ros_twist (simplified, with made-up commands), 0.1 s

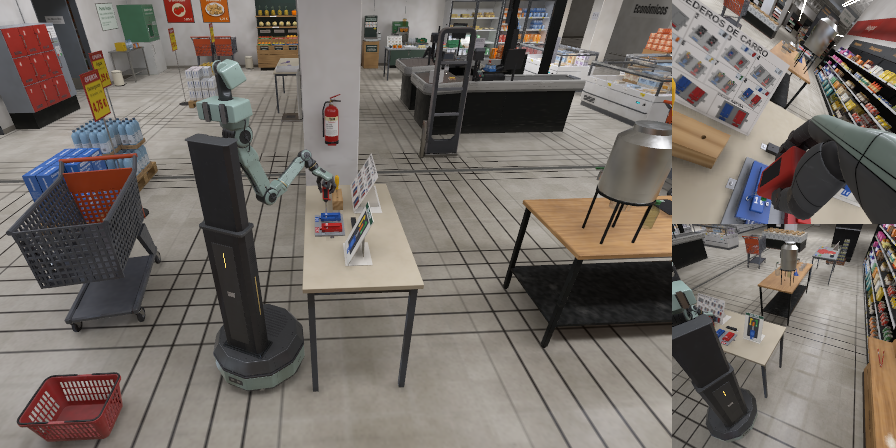R 549 -262 1066, 1 0 -100, 20 -98 0, 35, tips 13 27 148, 31 79 149, 8 84 150, -14 53 67. Base. Camera -1429 -1126 2133, 79 32 -52, 37 -93 0

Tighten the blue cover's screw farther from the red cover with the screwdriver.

twist: {linear: {x: 0.003, y: 0.001, z: 0.025}, angular: {x: -0.02, y: 0.01, z: 0.17}}
gripper: {position: 0.021}
thumb: {thumb_x: 0.000, thumb_y: 0.000, thumb_z: 0.000}
index: {index_x: 0.000, index_y: 0.000, index_z: 0.000}
middle: {middle_x: 0.000, middle_y: 0.000, middle_z: 0.000}
ring: {ring_x: 0.000, ring_y: 0.000, ring_z: 0.000}
cmd_vel: {linear: {x: 0.000, y: 0.000}, angular: {z: 0.00}}
